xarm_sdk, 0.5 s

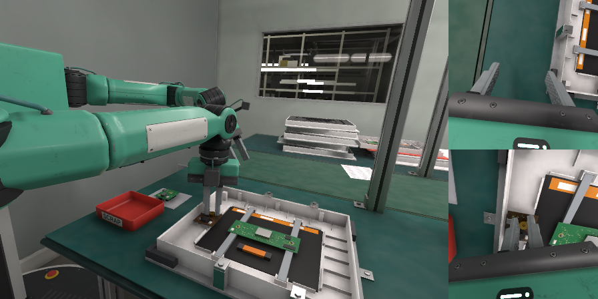R 646 11 34, 0 0 -100, 99 11 0, 14. L 689 219 99, 51 -14 -85, -26 -96 0, 76. Base. Camera 745 -466 308, -15 96 -25, 98 17 5
right.set_servo_cartesian([646.5, 11.0, 34.5, 180.0, -0.3, 96.2])
right.set_gripper_position(106)
left.set_servo_cartesian([688.9, 219.4, 99.4, 179.7, -32.2, -15.1])
left.set_gripper_position(583)
base.move(0.0, 0.0, 0.0)

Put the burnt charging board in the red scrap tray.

right.set_servo_cartesian([647.1, 10.0, 34.3, 180.1, -0.3, 87.9])
right.set_gripper_position(222)
left.set_servo_cartesian([689.1, 219.5, 99.2, 179.7, -32.2, -15.1])
